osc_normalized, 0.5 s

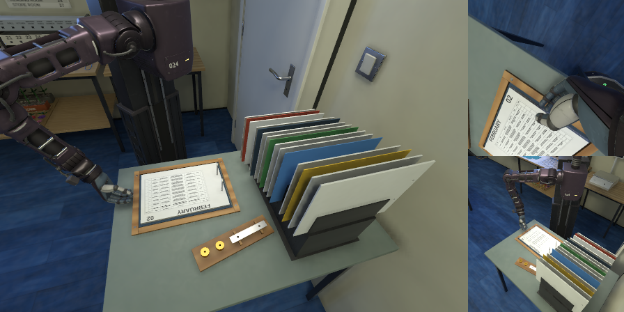R 200 -362 43, 79 55 -26, -11 -30 -95, 11, tips 13 28 104, 17 52 106, 3 51 106, -10 48 102, -24 50 92. Base. Camera 703 -518 660, -39 61 -70, 81 59 6

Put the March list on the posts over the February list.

[-0.003, -0.004, 0.138, -0.052, -0.090, 0.049, 0.69, 0.000, -0.002, 0.006, 0.000, 0.000, 0.000, 0.000, 0.000, 0.000, -0.006, 0.006, 0.000, 0.000, 0.006, 0.000, 0.000, 0.000, 0.000]
